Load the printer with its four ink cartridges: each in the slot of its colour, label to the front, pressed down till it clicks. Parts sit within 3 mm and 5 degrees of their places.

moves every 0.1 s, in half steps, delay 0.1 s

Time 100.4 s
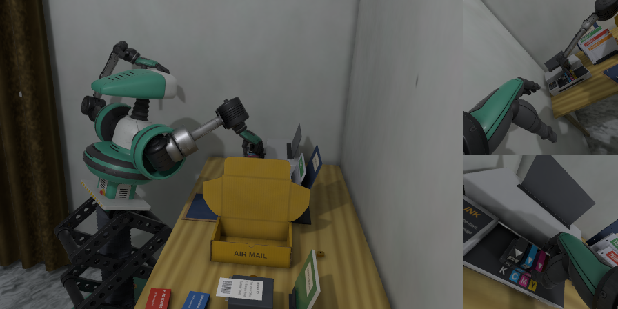C519 R530662705500600501599500489026t514520624i514576625m506545563r490543556l478542551e507592625 L418588735530595501405530499096t515512623i521394624m504394625r487393622l472396602e339620751

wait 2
R504522499
R504514499t504534489i506464488
R504506501t501512498i502487498
R504502501t500499500i500501500
R502502501i500502500
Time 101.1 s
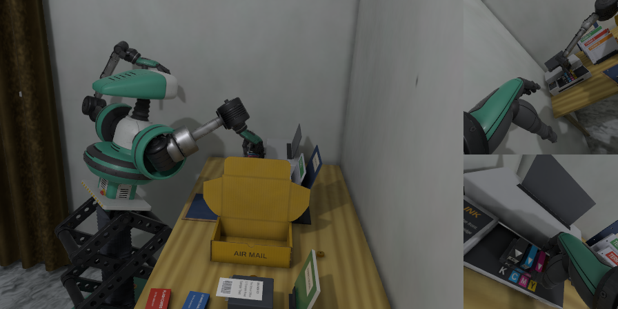C519 R530662705500600500599500489027t514519624i514575625m506545563r490543556l478542551e507592624 L419588735530595501405530499096t515512623i521394624m504394625r487393622l472396602e340620751

R500496500t500500499i500502500
R500474500t501500500i500502500
R499444498t501498500i500503500e488472492
R495414496
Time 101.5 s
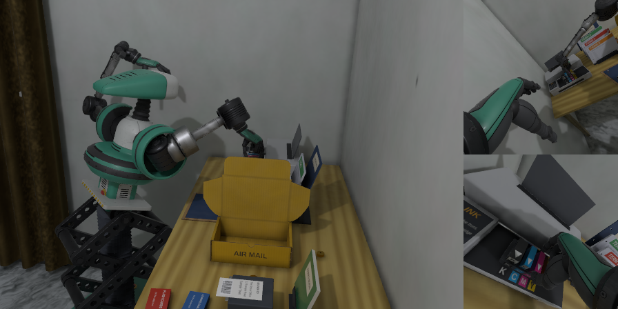C519 R530660705500600500599500489031t514516623i514578625m506545563r490543556l478542551e507592624 L419588736530595501405530499096t515512623i521394624m504394625r487393622l472396602e340620751

R486396492t500497500i500501500m500499503r500498502l500499502
R471394479t500499500i501498500m500498507r500499504l501498503
R455400468i501498501m500498507r500497505l501498506e479456465
R447412461t501501501i501499501m500500506r500499506e478456462
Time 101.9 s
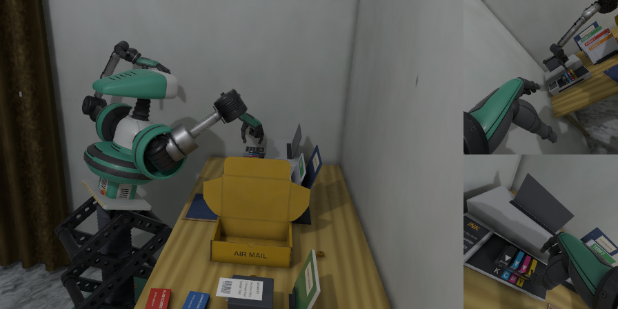C519 R527640703500600500599500488034t514514624i514580625m506544566r490542558l478541553e503584620 L419588736530595501405530499096t515512623i521394624m504394625r487393622l472396602e339620751

R443422460m500500504l500500503e479462465
R451442467m500500503r500501503l500500502
R465462477m500500502r500500502l500500502
R483482489r500500502
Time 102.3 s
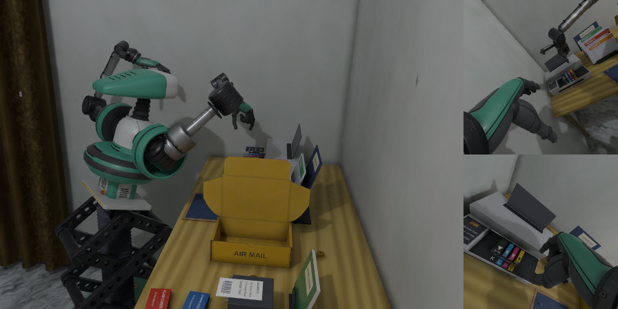C519 R517623695500600500599500489032t515514625i515579626m506543573r490541564l479540558e499576612 L419588735530595501405530499096t515512623i521394624m504394625r487393622l472396602e339620750

hold
hold
Rl500499501
hold
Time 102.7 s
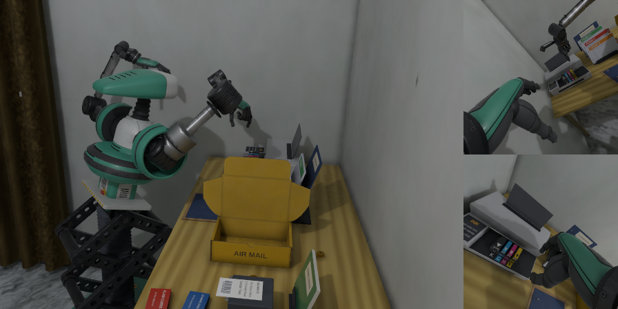C519 R514621694500600500599500489032t515515625i515579626m506543574r490541566l478540559e498575611 L419588736530595501405530499096t515512623i521394624m504394625r487393622l472396602e339620751

hold
hold
hold
hold
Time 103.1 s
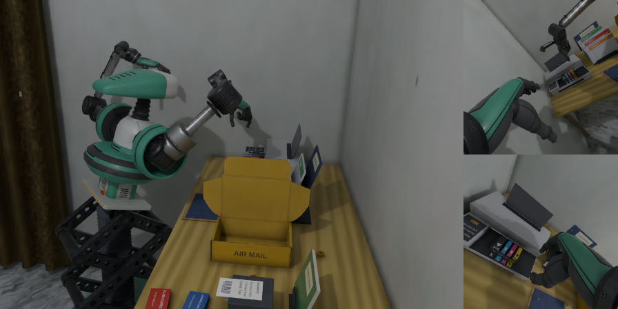C519 R514621694500600500599500489032t515515625i515579626m506543574r490541566l478539560e498575611 L419588736530595501405530499096t515512623i521394624m504394625r487393622l472396602e339620751

hold
hold
hold
hold
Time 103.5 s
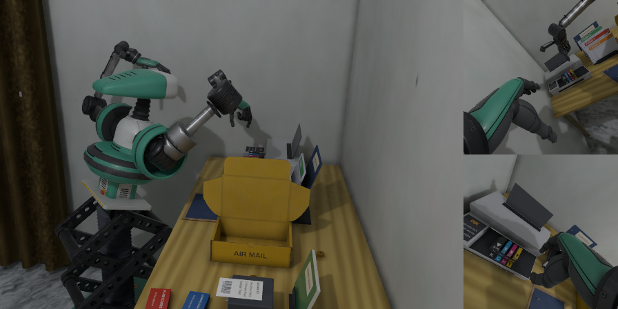C519 R514621694500600500599500489032t515515625i515579626m506543574r490541566l478539560e498575611 L419588736530595501405530499096t515512623i521394624m504394625r487393622l472396602e339620751

done
